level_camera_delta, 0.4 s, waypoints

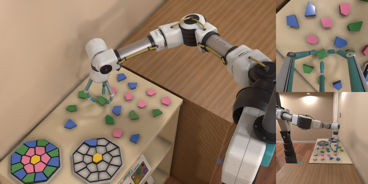R -144 1391 1076, 0 100 0, -18 0 -98, 47, tips 0 -30 200, 26 15 200, -26 15 199. Base. Camera 1418, 1 78 62, 100 -1 0

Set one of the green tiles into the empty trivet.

R501512500500500500490t500505500i495497500m504497500 B500500500
